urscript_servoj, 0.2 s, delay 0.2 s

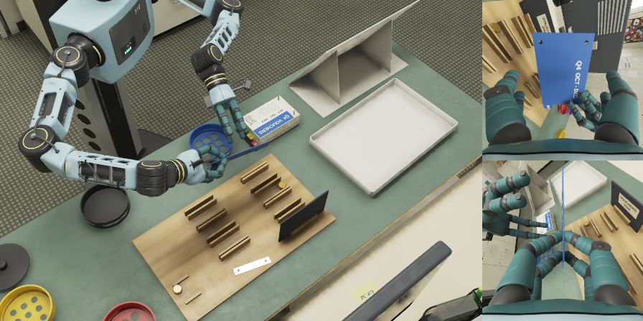R joints 81 75 -72 83 138 -67 57, 553 -311 241, 36 78 -51, 66 -60 -45, 0, tips 19 -4 130, 19 7 130, -19 6 130, -19 -5 130. L joints 77 -1 -72 85 -147 57 35, 561 -213 247, 66 -60 -45, 21 -43 88, 112, tips 19 70 129, 19 -70 129, -19 -70 129, -19 70 128. Torso joints 633. Base. Camera 914 -971 1297, -24 53 -81, 91 41 0
servoj([1.4082, 1.3025, -1.2652, 1.4462, 2.4161, -1.1758, 0.9867]) # right
rq_move(255) # right
set_thumb([0.019, -0.004, 0.130]) # right
set_index([0.019, 0.007, 0.130]) # right
set_middle([-0.019, 0.006, 0.130]) # right
set_ring([-0.019, -0.005, 0.130]) # right
servoj([1.3442, -0.0101, -1.2509, 1.4760, -2.5609, 1.0022, 0.6138]) # left
rq_move(0) # left
set_thumb([0.019, 0.070, 0.129]) # left
set_index([0.019, -0.070, 0.129]) # left
set_middle([-0.019, -0.070, 0.129]) # left
set_ring([-0.019, 0.070, 0.128]) # left
set_torso([0.633])
set_base([0.000, 0.000, 0.0000])

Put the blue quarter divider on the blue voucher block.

servoj([1.4079, 1.3021, -1.2652, 1.4437, 2.4170, -1.1775, 0.9852]) # right
set_thumb([0.019, 0.022, 0.113]) # right
set_index([0.019, -0.031, 0.099]) # right
set_middle([-0.019, -0.032, 0.099]) # right
set_ring([-0.019, 0.031, 0.100]) # right
servoj([1.3481, -0.0633, -1.2654, 1.3706, -2.5612, 0.9553, 0.5846]) # left
rq_move(1) # left
set_index([0.019, -0.071, 0.129]) # left
set_ring([-0.019, 0.070, 0.129]) # left
set_base([0.000, 0.000, -0.0005])
